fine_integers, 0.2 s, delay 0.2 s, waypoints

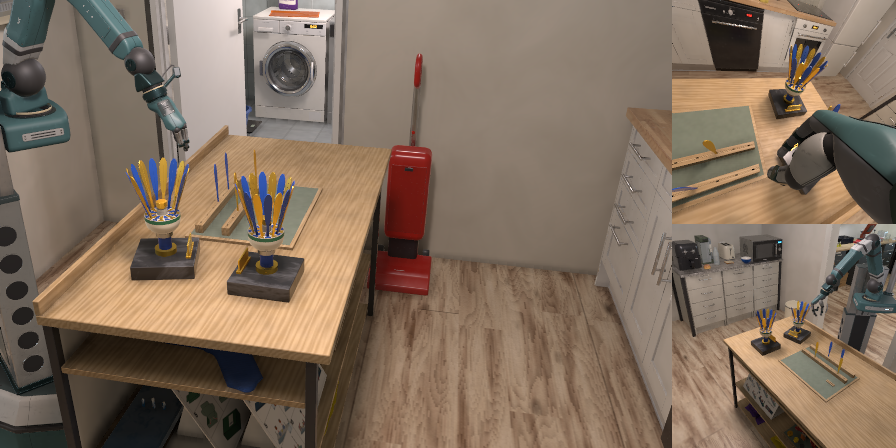R 330 -427 281, 31 24 -92, -6 -96 -27, 9, tips 15 30 125, 15 63 125, 6 44 74. Base. Camera -400 -1989 882, 57 69 -45, 78 -62 3
33041,-42720,28064,-28423,1549,-4447,853,1455,2992,12465,1548,6320,12532,582,4370,7435,0,0,0

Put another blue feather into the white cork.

38198,-39534,25335,-29117,-2766,-3605,893,1472,2985,12463,1529,6410,12537,570,4361,7435,3,0,-3
